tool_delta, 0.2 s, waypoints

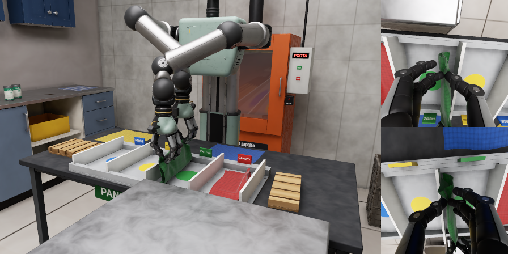R -30 343 1160, 0 100 0, 90 0 -44, 0, tips 0 -4 144, 23 25 147, 0 14 145, -23 25 146. L -89 359 987, 0 100 0, -89 0 45, 0, tips 0 9 144, 23 -25 147, 0 -8 145, -23 -25 146. Base. Camera 460, 0 25 97, 100 -1 0

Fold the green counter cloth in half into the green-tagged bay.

R500506506500500500501t500513492i500501501m500479491r500501500 L500496503t500487494i500500500m500519490r500499500 B500500500
